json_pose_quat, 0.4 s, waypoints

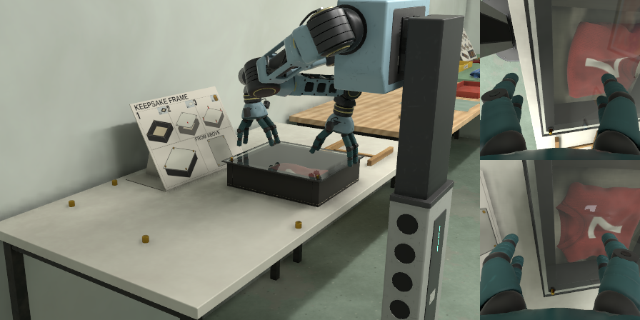R 489 -99 922, -16 0 -99, -99 0 16, 112, tips 18 -66 131, 19 66 131, -19 66 131, -19 -66 131. L 207 -101 923, 16 0 -99, 99 1 16, 112, tips 19 66 131, 19 -66 131, -19 -66 131, -19 66 131. Base. Camera -553 1505 1446, 55 -78 -30, -82 -57 0
{"right": {"position": [0.489, -0.099, 0.922], "rotation": [0.057, 0.706, -0.703, -0.059], "gripper": 0.112, "thumb": [0.018, -0.066, 0.131], "index": [0.019, 0.066, 0.131], "middle": [-0.019, 0.066, 0.131], "ring": [-0.019, -0.066, 0.131]}, "left": {"position": [0.207, -0.101, 0.923], "rotation": [0.057, 0.703, 0.707, 0.058], "gripper": 0.112, "thumb": [0.019, 0.066, 0.131], "index": [0.019, -0.066, 0.131], "middle": [-0.019, -0.066, 0.131], "ring": [-0.019, 0.066, 0.131]}, "base": [0.000, 0.000, 0.000]}

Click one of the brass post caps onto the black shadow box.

{"right": {"position": [0.489, -0.099, 0.972], "middle": [-0.019, 0.066, 0.132]}, "left": {"position": [0.206, -0.101, 0.973], "thumb": [0.019, 0.066, 0.132], "ring": [-0.019, 0.067, 0.131]}}
